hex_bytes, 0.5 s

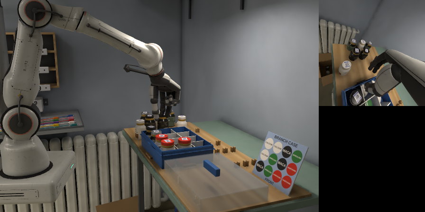R 3 309 1275, -1 100 -1, 45 1 89, 50, tips 21 31 176, 34 102 178, 9 102 178, -14 57 93, -30 56 85. Base. Camera 446, 0 21 98, 100 1 0

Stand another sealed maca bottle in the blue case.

C36BF38118017DF776A27800800800800800800800800800800800800800800800800800800
